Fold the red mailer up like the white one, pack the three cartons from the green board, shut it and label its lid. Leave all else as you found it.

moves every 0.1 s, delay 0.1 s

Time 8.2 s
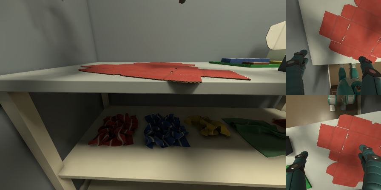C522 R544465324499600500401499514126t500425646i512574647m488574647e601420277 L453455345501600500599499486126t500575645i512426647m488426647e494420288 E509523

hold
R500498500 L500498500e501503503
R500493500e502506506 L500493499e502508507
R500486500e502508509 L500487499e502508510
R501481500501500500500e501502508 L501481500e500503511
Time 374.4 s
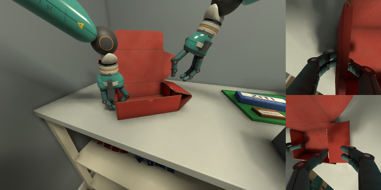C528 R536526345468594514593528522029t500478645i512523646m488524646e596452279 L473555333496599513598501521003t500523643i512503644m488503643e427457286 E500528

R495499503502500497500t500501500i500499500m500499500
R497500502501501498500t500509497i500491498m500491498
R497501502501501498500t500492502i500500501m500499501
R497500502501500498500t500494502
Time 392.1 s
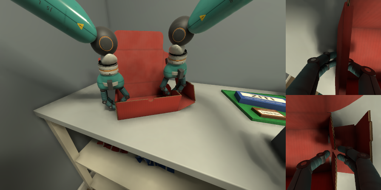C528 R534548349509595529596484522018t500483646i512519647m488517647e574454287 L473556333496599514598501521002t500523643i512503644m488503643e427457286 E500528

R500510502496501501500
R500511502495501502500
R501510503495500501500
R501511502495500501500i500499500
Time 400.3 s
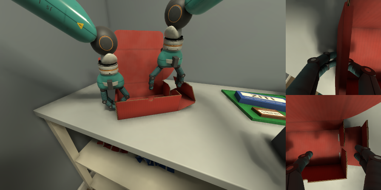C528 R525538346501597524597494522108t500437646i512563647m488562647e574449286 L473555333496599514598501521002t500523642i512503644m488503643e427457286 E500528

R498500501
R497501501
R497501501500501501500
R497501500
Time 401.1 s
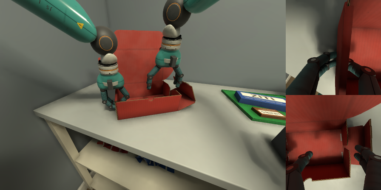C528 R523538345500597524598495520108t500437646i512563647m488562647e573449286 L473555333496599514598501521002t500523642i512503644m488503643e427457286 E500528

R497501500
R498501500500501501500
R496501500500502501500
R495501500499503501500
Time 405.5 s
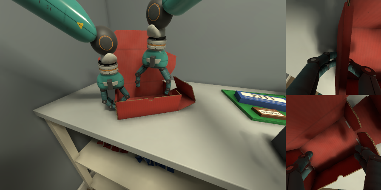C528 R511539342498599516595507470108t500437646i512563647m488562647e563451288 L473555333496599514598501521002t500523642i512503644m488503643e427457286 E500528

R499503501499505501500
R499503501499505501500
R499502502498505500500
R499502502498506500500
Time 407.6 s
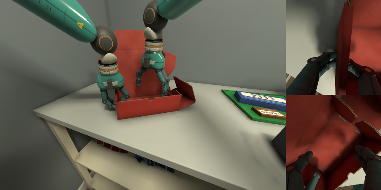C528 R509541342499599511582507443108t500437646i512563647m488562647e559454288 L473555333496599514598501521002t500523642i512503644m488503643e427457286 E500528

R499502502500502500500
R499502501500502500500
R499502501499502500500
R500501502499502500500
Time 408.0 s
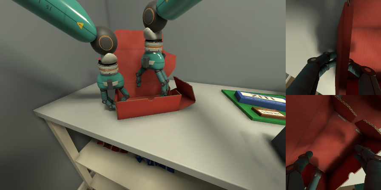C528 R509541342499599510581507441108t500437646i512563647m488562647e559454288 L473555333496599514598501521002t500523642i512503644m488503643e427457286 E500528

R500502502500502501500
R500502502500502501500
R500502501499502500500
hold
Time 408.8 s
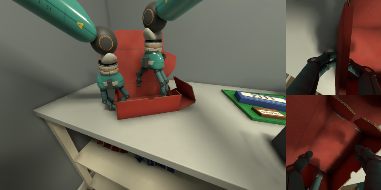C528 R509541343499600509577507436108t500437646i512563647m488562647e558455288 L473555333496599514598501521002t500523642i512503644m488503643e427457286 E500528

hold
R500501502499501500500
R499502502499502500500
R499502501499502500500
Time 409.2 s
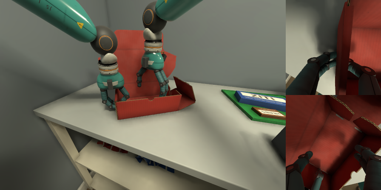C528 R509541343499600509575507434108t500437646i512563647m488562647e558455288 L473555333496599514598501521002t500523642i512503644m488503643e427457286 E500528

R500502501500502500500
R500502502500502500500
R500502502499502500500
R499502501499502501500
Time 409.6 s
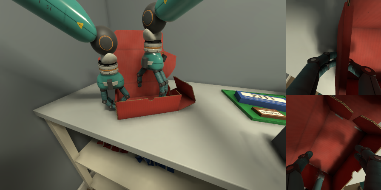C528 R509542343499600508573507432108t500437646i512563647m488562647e558455288 L473555333496599514598501521002t500523642i512503644m488503643e427457286 E500528

R499502501500502501500
R500501502500502500500
R500501502499502500500
R499502502499502500500
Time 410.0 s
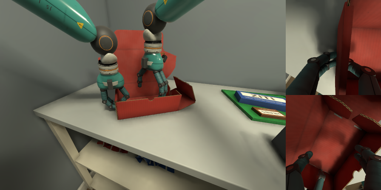C528 R509542343498600508571507430108t500437646i512563647m488562647e558456288 L473555333496599514598501521002t500523642i512503644m488503643e427457286 E500528

hold
R500502501500502500500
hold
R500501502499502500500
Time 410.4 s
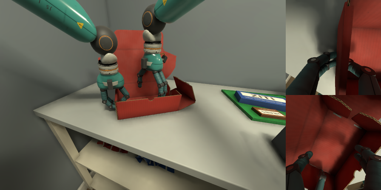C528 R508542343499600508569507428108t500437646i512563647m488562647e557456288 L473555333496599514598501521002t500523642i512503644m488503643e427457286 E500528

R500502502499502500500
R499502501499502500500
R500502502500502500500
R500502502500502500500
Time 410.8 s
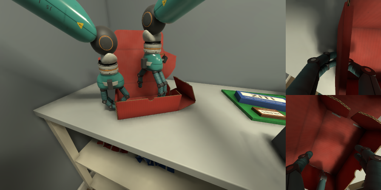C528 R508543343499600507567506426108t500437646i512563647m488562647e557456288 L473555333496599514598501521002t500523642i512503644m488503643e427457286 E500528

R500503502499505500500
R499504502498508500500
R499505502498511500500
R499506502498513500500
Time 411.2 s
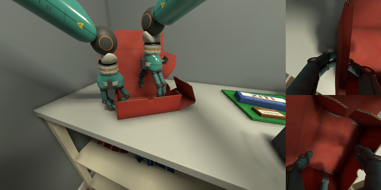C528 R508544343500600506558505419108t500437646i512563647m488562647e555458288 L473555333496599514598501521002t500523642i512503644m488503643e427457286 E500528

R499507502498514500500
R500507502498514500500
R500507502498514500500
R499507502498515500500
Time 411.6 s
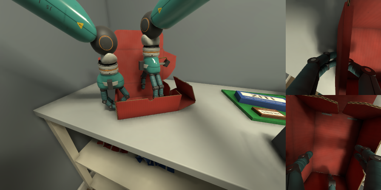C528 R508546343500600503540503408108t500437646i512563647m488562647e553460289 L473555333496599514598501521002t500523642i512503644m488503643e427457286 E500528

R499507503497515500500
R499506502498513500500
R500505502499508501500
hold
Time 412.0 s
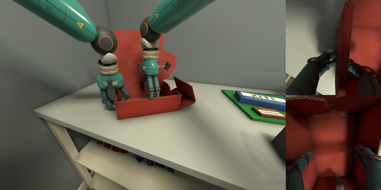C528 R508548343501600501523500403108t500437646i512563647m488562647e551463288 L473555333496599514598501521002t500523642i512503644m488503643e427457286 E500528

R500502502
R499502501
hold
hold
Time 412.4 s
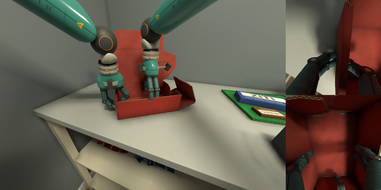C528 R508548343500600500522500402108t500437646i512563647m488562647e551463288 L473555333496599514598501521002t500523642i512503644m488503643e427457286 E500528

hold
R498505501499500502500t500509500i500493500m500492500
R496509501498500505500t500512500i500489500m500488500
R495510500498500507500i500489500
R496510500499500507500t500501500i500499500m500499500
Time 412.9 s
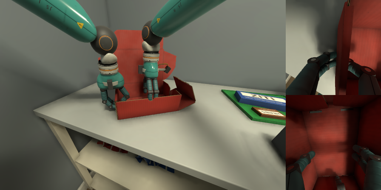C528 R506551343494600498522500402089t500447646i512554647m488552647e552466289 L473555333496599514598501521002t500523642i512503644m488503643e427457286 E500528

R495510500499500507500t500512501i500491501m500491501
R495510500498500506500t500497500i500497500m500498500
R496510500498500505500t500500499
R497510501499500503500t500501499i500497499m500496499
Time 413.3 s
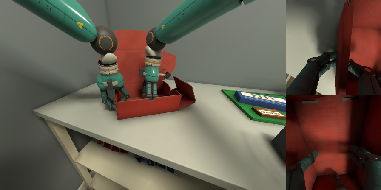C528 R504555342485599496522500402083t500449646i512549647m488549647e555470289 L473555333496599514598501521002t500523642i512503644m488503643e427457286 E500528

R498511501t500517498i500487499m500487499
R498510501t500500499i500501500m500502500
R499510501t500496500m500505500
R499510501501500501500i500502501
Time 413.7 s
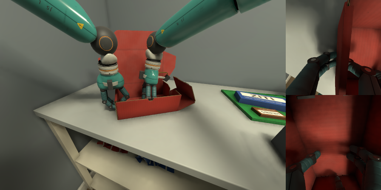C528 R504556343484599495522499402077t500453645i512549646m488546647e553472289 L473555333496599514598501521002t500523642i512503644m488503643e427457287 E500528

Ri500502501
hold
R499508501t500499500i500502502
R498504501501500502500
R497499500501500504500
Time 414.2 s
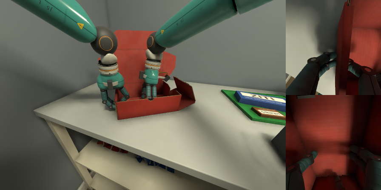C528 R504556343484599495522498403083t500449646i512549646m488549646e554472289 L473555333496599514598501521002t500523642i512503644m488503643e427457287 E500528

R497495500501500504500i500503502
R498492501501500504500
R499492502i500499500
R500496502500499502500i500498499
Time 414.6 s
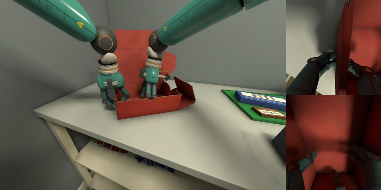C528 R503553342479598495523500403084t500449646i512552648m488549646e557470289 L473555333496599514598501521002t500523642i512503644m488503643e427456286 E500528

R499498501
R499499501500500501500
R499499501500500501500
R500499501
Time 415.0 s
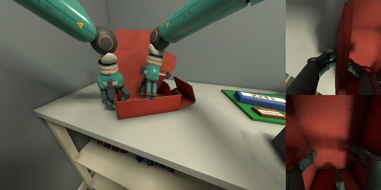C528 R503552342477597495523501403083t500449646i512550647m488549646e558469289 L473555333496599514598501521002t500523642i512503644m488503643e427456286 E500528

R499499501499500501500
hold
R499501501499500501500
R499500500
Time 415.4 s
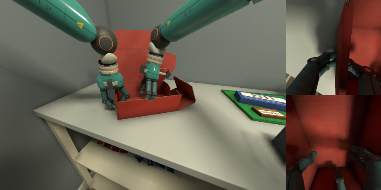C528 R502551342476597495524501403083t500449646i512550647m488549646e559469289 L473555333496599514598501521002t500523642i512503644m488503643e427457286 E500528

R499500501500500501500
R499500501
R499500501500499501500
R499500501
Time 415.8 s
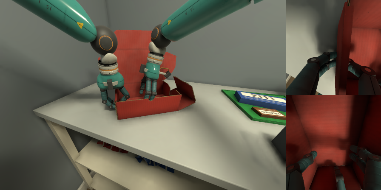C528 R502550342475597495524501403083t500449646i512550647m488549646e559468289 L473555333496599514598501521002t500522642i512503644m488503643e427457286 E500528

R499500500499500501500
R499500500499500502500
R499500501
R498500501500500501500
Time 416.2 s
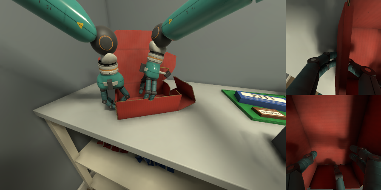C528 R502550341473596494524501403083t500449646i512550647m488549646e560468289 L473555333496599514598501521002t500523642i512503644m488503643e427457286 E500528

R496497501499499503500
R495494500499499506500
R493492499499499508500
R491490498499498508500
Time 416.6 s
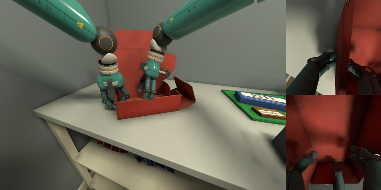C528 R500547341467594493525502403083t500449646i512550647m488549646e563468289 L473555333496599514598501521002t500522642i512503644m488503643e427457286 E500528

R491490497498498509500
R492491498498498509500
R493493499499499507500
R495495499499499505500
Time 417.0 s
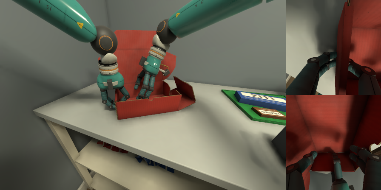C528 R496542339455589490528503404083t500449646i512550647m488549646e566469289 L473555333496599514598501521002t500522642i512503644m488503643e427457286 E500528

R496497500499499503500
R497499501500500502500
R498500501500500502500
R499500500
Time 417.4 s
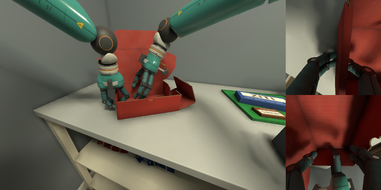C528 R494541339452587490528504404083t500449646i512550647m488549646e567469289 L473555333496599514598501521002t500522642i512503644m488503643e427457286 E500528

R498500500499500502500e499498499
R498499501e498498499
R498499501500499502500
R498501500
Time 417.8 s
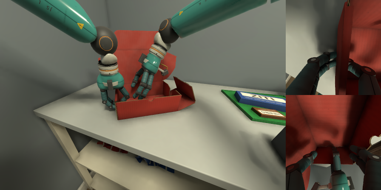C528 R493540339449586489528505404083t500449646i512550647m488549646e567469289 L473556333496599514598501521002t500522642i512503644m488503643e427457286 E500528

R498501501499500502500
R498500501499500502500
R498500500
R497499500500500502500
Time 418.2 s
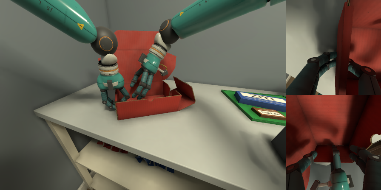C528 R493540338447584488529505404083t500449646i512550647m488549646e568470289 L473556333496599514598501521002t500522642i512503644m488503643e427457286 E500528

R496499500500500503500
R497500500499499503500
R497499500499499502500
R497500500500500502500
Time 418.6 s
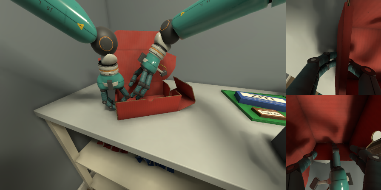C528 R491539337444582487529505405083t500449646i512550647m488549646e568471288 L473556333496599514598501521002t500522642i512503644m488503643e427457286 E500528

R496500500500500503500
R497500500
R498500500499500501500
hold
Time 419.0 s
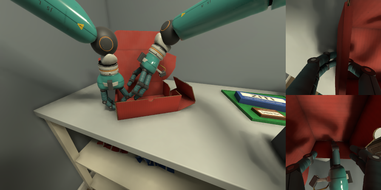C528 R490538337442580487529506405083t500449646i512550647m488549646e569471288 L473556333496599514598501521002t500522642i512503644m488503643e427457286 E500528

R500502501
hold
R500501501500500501500
R497500500500499503500
R494500499499499504500
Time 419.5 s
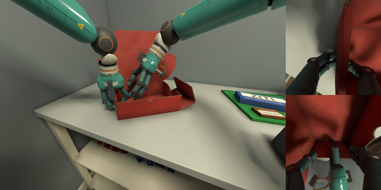C528 R489538336441579487529506405083t500449646i512550647m488549646e570472288 L473556333496599514598501521002t500522642i512503644m488503643e427457286 E500528

R492500498499499505500
R491499497499499506500
R493500497499500506500
R495501499500500505500
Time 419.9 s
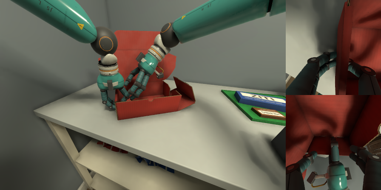C528 R486538335436575485530507405083t500449646i512550647m488549646e570474288 L473556333496599514598501521002t500522642i512503644m488503643e427457286 E500528

R497500500
hold
R499501501499500501500
R499501501
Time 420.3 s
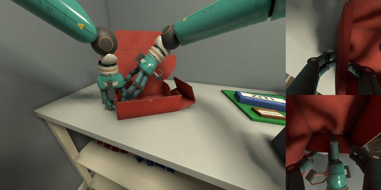C528 R485537334432572485530509405083t500449646i512550647m488549646e571475288 L473556333496599514598501521002t500522642i512503644m488503643e427457286 E500528

R498502501
R498501501
hold
R499501501500500501500
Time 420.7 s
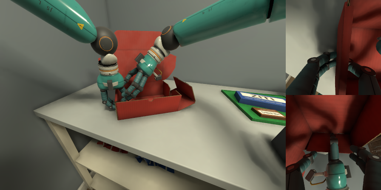C528 R484537334432571485530508405083t500449646i512550647m488549646e571476288 L473556333496599514598501521002t500522642i512503644m488503643e427457286 E500528

hold
R499502501
R498501501
R498501500500499501500
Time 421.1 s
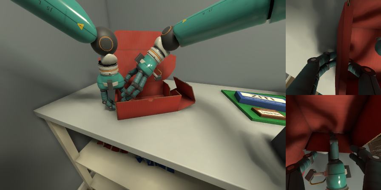C528 R484537334431571485530509405083t500449646i512550647m488549646e571476288 L473556333496599514598501521002t500522642i512503644m488503643e427457286 E500528

R497501500
R495502500499500502500
R492502500499500503500
R491503499499500503500
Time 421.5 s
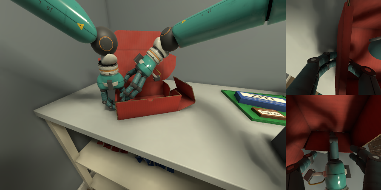C528 R482537333429569484530509405083t500449646i512550647m488549646e570478288 L473556333496599514598501521002t500522642i512503644m488503643e427457286 E500528

R494503500
R498502501
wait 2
R499503501
R498505501
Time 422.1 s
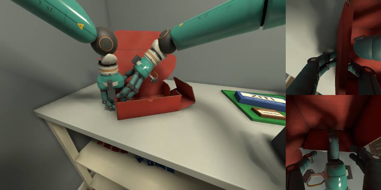C528 R480538333428567484530509405083t500449646i512550647m488549646e569479288 L473556333496599514598501521002t500522642i512503644m488503643e427457286 E500528

R498507501
R498507501
R498507501
R498509500
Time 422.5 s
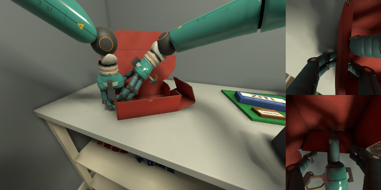C528 R479539333428567483530509405084t500449646i512550647m488550646e568480288 L473556333496599514598501521002t500522642i512503644m488503643e427457286 E500528

R498510500m500500501
R497511500
hold
Ri500502500
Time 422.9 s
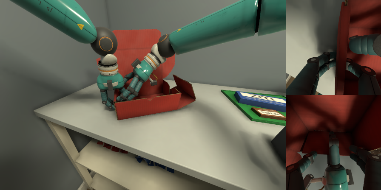C528 R479542333428567483530508405084t500449646i512548647m488551646e567482288 L473556333496599514598501521002t500522642i512502644m488502643e427457286 E500528

Rm500499501
Ri500503500
Rm500498501
R500501501i500503499
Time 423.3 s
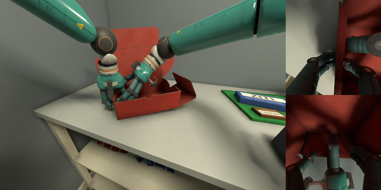C528 R479542333428567483530509405084t500449646i512549647m488551647e567482287 L473556333496599514598501521002t500522642i512502644m488502643e427457286 E500528

R501500501
R502499501
R502497501
R501495501i500503500m500498500
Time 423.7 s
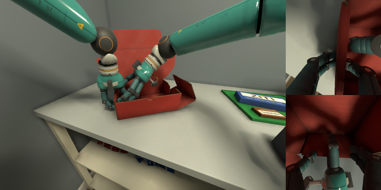C528 R480542333428567484530509405084t500449646i512549646m488550647e568481287 L473556333496599514598501521002t500522642i512502644m488502643e427457286 E500528

R499494501i500503500
R498495501
R499497501
R499499501i500499500m500501499
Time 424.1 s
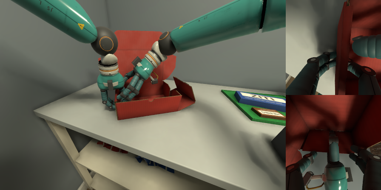C528 R480539333428567484530509405084t500449646i512552646m488549647e569479288 L473556333496599514598501521002t500522642i512502644m488502643e427457286 E500528

hold
Ri500498500
R499501501
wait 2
R499501502
hold
